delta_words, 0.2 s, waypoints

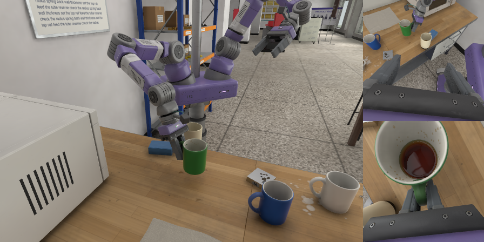R 1 443 632, 31 92 -26, -65 0 -76, 18. L 335 138 904, -69 63 -36, -40 8 91, 94. Camera 522, 0 44 90, 100 0 0

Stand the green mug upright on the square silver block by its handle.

R right 35 up 6 away 1 tipaway 0 close 18 L right 0
